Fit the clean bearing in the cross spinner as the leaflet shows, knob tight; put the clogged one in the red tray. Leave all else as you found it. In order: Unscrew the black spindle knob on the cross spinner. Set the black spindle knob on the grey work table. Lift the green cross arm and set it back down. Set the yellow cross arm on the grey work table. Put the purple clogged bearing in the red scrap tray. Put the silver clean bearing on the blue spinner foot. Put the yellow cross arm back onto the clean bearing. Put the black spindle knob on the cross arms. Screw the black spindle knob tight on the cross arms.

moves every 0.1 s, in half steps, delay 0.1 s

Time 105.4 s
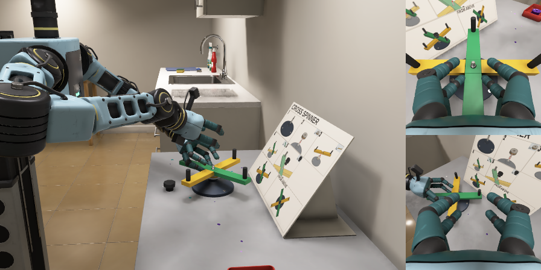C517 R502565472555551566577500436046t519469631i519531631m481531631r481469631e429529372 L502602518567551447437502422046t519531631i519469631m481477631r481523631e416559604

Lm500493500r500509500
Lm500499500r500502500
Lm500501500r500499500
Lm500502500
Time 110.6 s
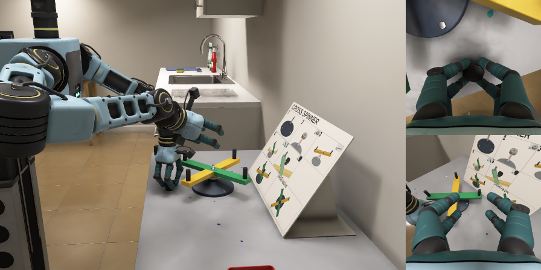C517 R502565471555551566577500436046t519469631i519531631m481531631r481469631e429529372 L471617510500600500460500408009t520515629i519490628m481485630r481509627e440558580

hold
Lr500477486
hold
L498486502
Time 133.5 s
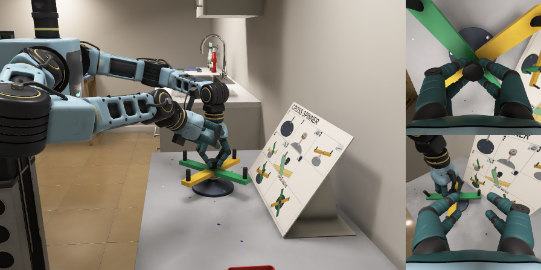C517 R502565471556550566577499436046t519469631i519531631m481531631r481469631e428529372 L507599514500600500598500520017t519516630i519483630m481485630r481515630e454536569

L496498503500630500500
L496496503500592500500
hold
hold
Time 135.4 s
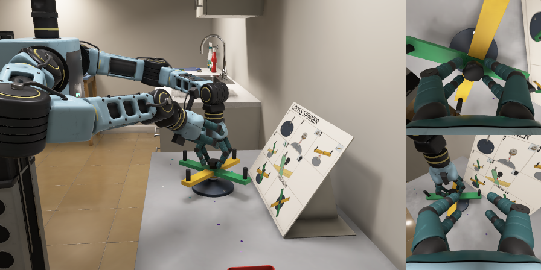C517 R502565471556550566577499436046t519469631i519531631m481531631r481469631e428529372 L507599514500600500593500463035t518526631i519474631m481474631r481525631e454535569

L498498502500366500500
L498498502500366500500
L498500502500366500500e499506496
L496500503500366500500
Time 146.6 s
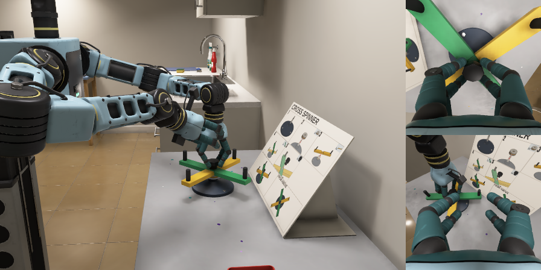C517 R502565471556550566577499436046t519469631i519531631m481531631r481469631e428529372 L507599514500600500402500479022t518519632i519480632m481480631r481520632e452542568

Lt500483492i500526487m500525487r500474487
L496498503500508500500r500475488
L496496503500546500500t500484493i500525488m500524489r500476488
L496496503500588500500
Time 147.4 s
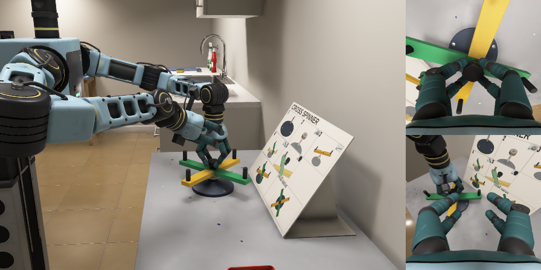C517 R502565471556550566577499436046t519469631i519531631m481531631r481469631e428529372 L507599514500600500412500547016t519515629i519483630m481484630r481515630e452540569

L496496503500634500500r500467480
L496496501500634500500
L496496501500636500500e504484499
L496496501500636500500
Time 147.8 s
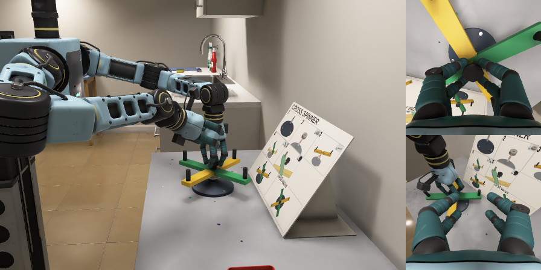C517 R502565471556550566577499436046t519469631i519531631m481531631r481469631e428529372 L507600514500600500471500596015t519515630i519483630m481484630r481515630e453539569

L496496501500634500500
L496496501500634500500
L496496501500634500500
L496496501500636500500
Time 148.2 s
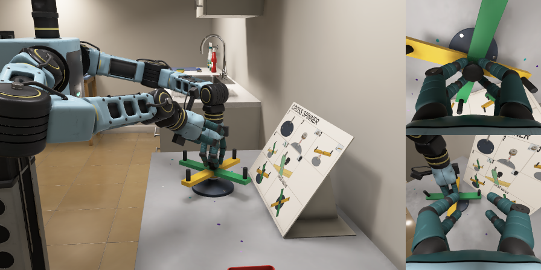C517 R502565471556550566577499436046t519469631i519531631m481531631r481469631e428529372 L507600514500600500548500588015t519515630i519483630m481484630r481515630e453537569

L496496503502636500500e503490495
L496496503502634500500
L496496503500634500500
L496496503500634500500
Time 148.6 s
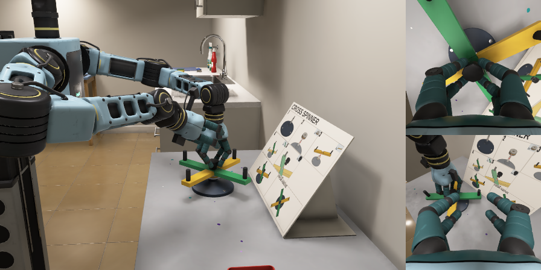C517 R502565471556550566577499436046t519469631i519531631m481531631r481469631e428529372 L507600514500600500596500528015t519515630i519483630m481484630r481515630e454536569

L496496503500636500500t499480490i500534479e504488497
L496496503500628500500
L496496503500592500500
Lm500530483
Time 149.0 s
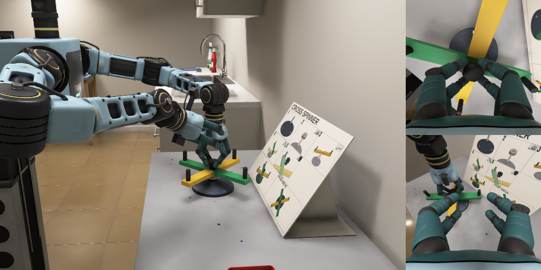C517 R502565471556550566577499436046t519469631i519531631m481531631r481469631e428529372 L507600514500600500589500454015t520514629i519483630m481486629r481515630e454534569

L499496504t497482491m501526484r501468481
Li500531482r500469482
Lt496484492i500530484m500523486r500471484
Lt496485493i500529485m500522487r500472485
Lt497488494i500525488m500518490r500476488
Lt498502500i500506497m500500499r500495497
Lt496523502i500483501m500477502r500519501
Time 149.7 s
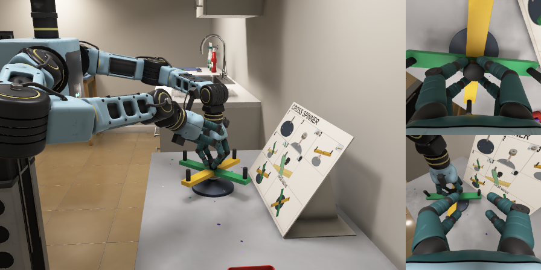C517 R502565471556550566577499436046t519469631i519531631m481531631r481469631e428529372 L506600514500600500583500444014t522513629i519483630m481489629r481515630e454534569

Lt496527503i500475501m500469502r500527501
Lt496531501i500472500m500465501r500530500
Lt499516500i500483500m500479500r500518500
Lt500506500i500493500m500492500r500507500
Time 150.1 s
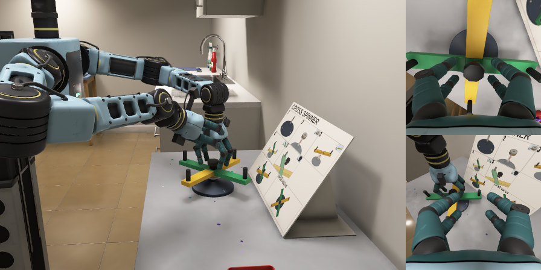C517 R502565472556550566577499436046t519469631i519531631m481531631r481469631e429529372 L507599514500600500582500443066t519542631i519460631m481460631r481540631e454534569

Lt500499500i500499500
Li500501500m500502500
hold
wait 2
L496486503
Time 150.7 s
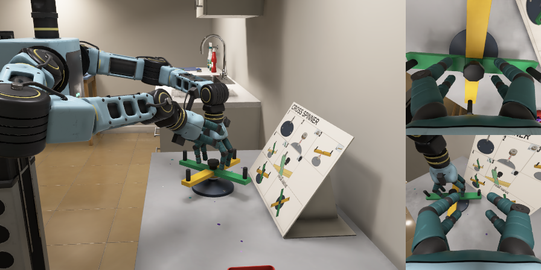C517 R502565471556550566577499436046t519469631i519531631m481531631r481469631e428529372 L507599514500600500582500442070t518543631i519457631m481457631r481543631e454534569

L496466503
L491444506497502496500
L480430512494502491500
L467428520489500482500
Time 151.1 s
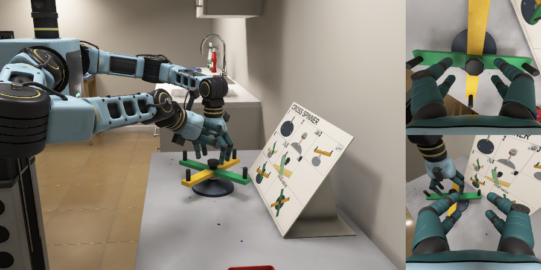C517 R502565471556550566577499436046t519469631i519531631m481531631r481469631e428529372 L506593514501600499581499442070t518543631i519457631m481457631r481543631e454532570

L454432530484500474500
L447438535480500467500
L441444536478500465500
L437450537476500464500
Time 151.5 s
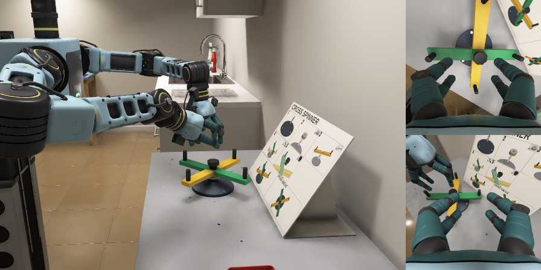C517 R502565471556550566577499436046t519469631i519531631m481531631r481469631e428529372 L499582519517598490580480443070t518543631i519457631m481457631r481543631e448529586

L434456540476500464500e416492601
L432462542476500464500
L428466543476500464500
L430474540476500466500
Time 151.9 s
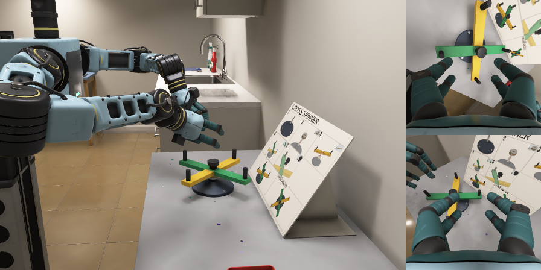C517 R502565471556550566577499436046t519469631i519531631m481531631r481469631e428529372 L489574525539589477572455447070t518543631i519457631m481457631r481543631e435527604

L433478538478500467500
L446486529484502474500
L467492518
hold
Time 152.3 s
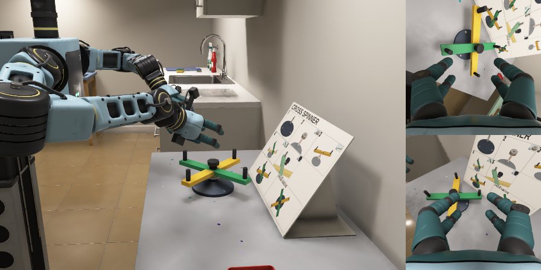C517 R502565472556550566577499436046t519469631i519531631m481531631r481469631e428529372 L479571531554577467562437454070t518543631i519457631m481457631r481543631e416528616

L496498501498500500500
hold
hold
hold
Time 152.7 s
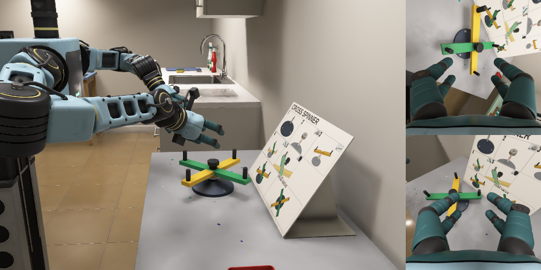C517 R502565472556550566577499436046t519469631i519531631m481531631r481469631e429529372 L479571531555577466562436454070t518543631i519457631m481457631r481543631e412528617

hold
hold
hold
hold
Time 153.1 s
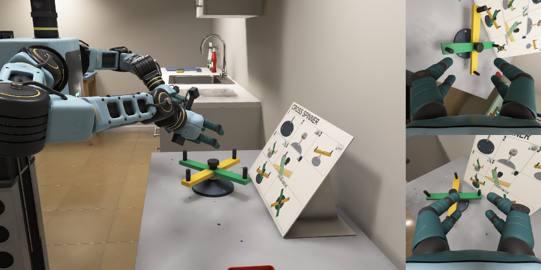C517 R502565472556550566577499436046t519469631i519531631m481531631r481469631e429529372 L479570531555577466562436454070t518543631i519457631m481457631r481543631e412528617

hold
L498500500
hold
hold
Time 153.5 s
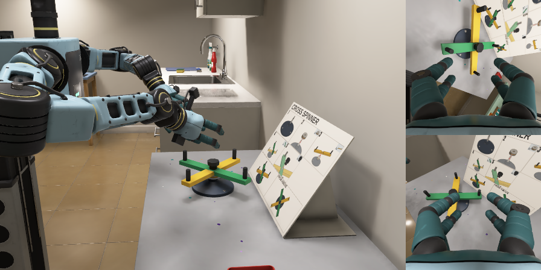C517 R502565472556550566577499436046t519469631i519531631m481531631r481469631e429529372 L479570531554577466562436454070t518543631i519457631m481457631r481543631e412528617

done
